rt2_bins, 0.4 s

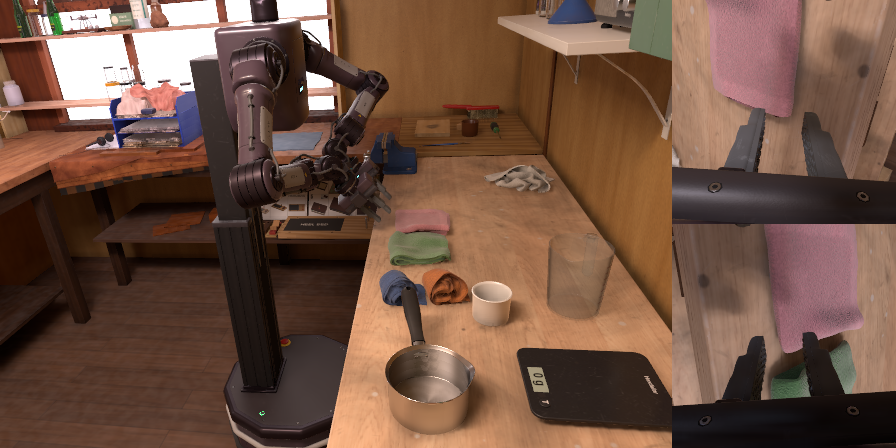R 345 -95 945, 66 17 -73, 74 0 67, 29. L 346 7 944, 67 -10 -73, -74 0 -68, 30. Base. Camera 404 -1392 1514, -13 90 -42, 99 11 -7

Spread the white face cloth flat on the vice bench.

0 128 128 131 128 129 128 187 129 128 131 128 129 128 187 128 128 128
